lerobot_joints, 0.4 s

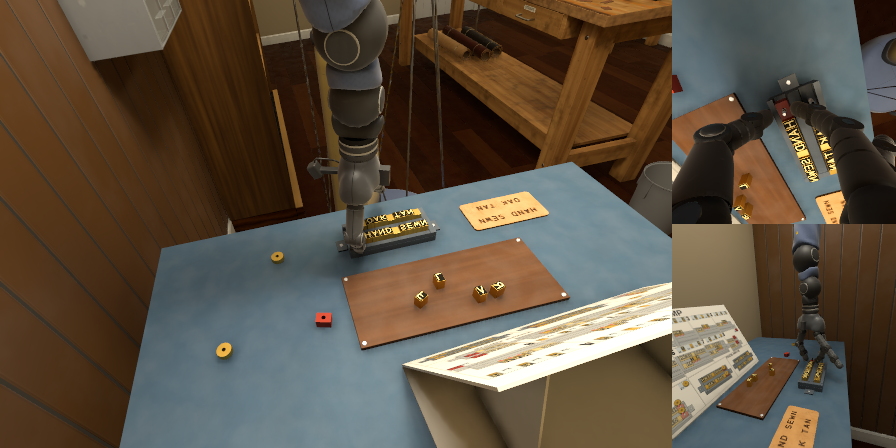R joints -3 107 -74 118 -14 -11 -1, 166 -726 48, -2 0 -100, -15 99 0, 75, tips 0 -26 178, 15 17 180, -15 125 156. Torso joints 885. Base. Camera 353 -1179 528, -34 65 -68, 92 38 -10
{"j1.pos": -2.6, "j2.pos": 107.5, "j3.pos": -74.2, "j4.pos": 118.2, "j5.pos": -13.7, "j6.pos": -10.5, "j7.pos": -1.2, "grip.pos": 49, "thumb_x.pos": 0.0, "thumb_y.pos": -25.8, "thumb_z.pos": 177.7, "index_x.pos": 15.2, "index_y.pos": 17.3, "index_z.pos": 180.0, "middle_x.pos": -15.2, "middle_y.pos": 125.3, "middle_z.pos": 156.5, "t1.pos": 884.6, "forward.pos": 0.0, "left.pos": 0.0, "turn_left.pos": 0.0}

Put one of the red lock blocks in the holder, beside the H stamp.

{"j1.pos": -2.7, "j2.pos": 107.8, "j3.pos": -74.4, "j4.pos": 118.4, "j5.pos": -13.4, "j6.pos": -10.6, "j7.pos": -1.4, "grip.pos": 49, "thumb_x.pos": 0.0, "thumb_y.pos": -25.7, "thumb_z.pos": 177.7, "index_x.pos": 15.2, "index_y.pos": 20.0, "index_z.pos": 178.0, "middle_x.pos": -15.2, "middle_y.pos": 126.6, "middle_z.pos": 155.5, "t1.pos": 884.6, "forward.pos": 0.0, "left.pos": 0.0, "turn_left.pos": 0.0}
